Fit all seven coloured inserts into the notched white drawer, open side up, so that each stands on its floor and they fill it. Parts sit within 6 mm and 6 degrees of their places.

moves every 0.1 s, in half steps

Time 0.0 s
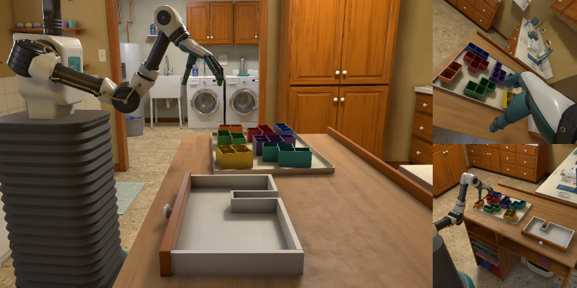C514 R489519532500600500599500488096t515488623i521606624m504606625r487607622l472604602e421532551

R498496504
hold
Ri501500500r500489501l500498501
R497496501i502500500m501500500r500458494l502476507
Rm502500500r502436467l506446496
Rm502500500r503448447l507438468
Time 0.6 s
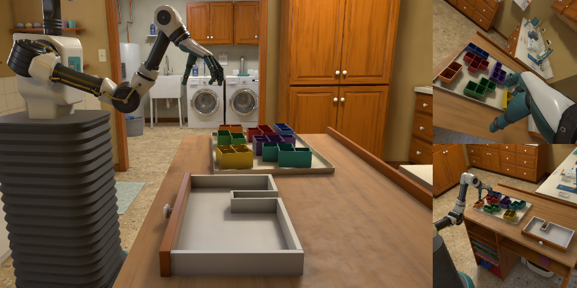C514 R489519532500600500599500488096t515488623i523605624m505606625r488564615l474578609e421532551

Ri501500500r502475456l504461454
Rl502488462
hold
Rt500501500i500499500m500499500r500501495l501501494
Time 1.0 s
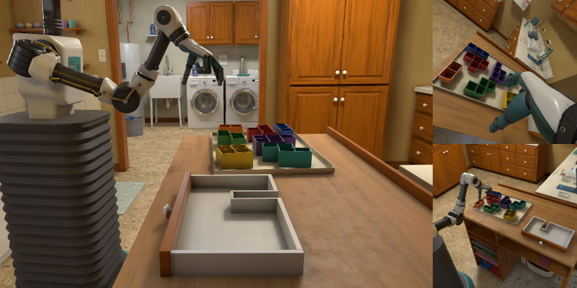C514 R489519532500600500599500488096t515488623i524605624m506606625r490539571l479539562e421532551

R496524489500494500500t500512501i500485501m500488500l500500498
R493566471500488500500i500485501
R489592445500478500500t500515501i500487500m500488500
R487588425500470500500t500513500i500489500m500488500
